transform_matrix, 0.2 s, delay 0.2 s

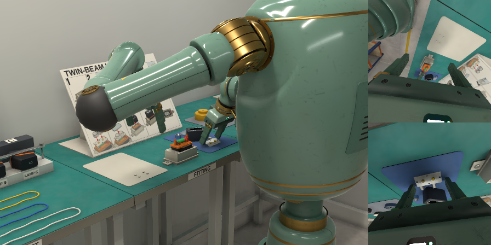R 457 -164 23, 43 1 -90, -3 100 0, 74. L 394 194 170, 6 -35 -93, 98 17 0, 99. Base. Camera -591 1109 605, 64 -70 -31, -74 -68 0
right matrix: -0.901 -0.031 0.434 0.457 -0.028 1.000 0.013 -0.164 -0.434 0.000 -0.901 0.023; gripper: 0.074
left matrix: -0.162 0.985 0.063 0.394 0.920 0.174 -0.352 0.194 -0.358 0.001 -0.934 0.170; gripper: 0.099
base: 0.000 0.000 0.000

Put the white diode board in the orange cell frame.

right matrix: -0.900 -0.031 0.435 0.457 -0.027 1.000 0.014 -0.164 -0.435 0.001 -0.900 0.019
left matrix: -0.162 0.985 0.064 0.394 0.920 0.174 -0.352 0.194 -0.358 0.001 -0.934 0.170
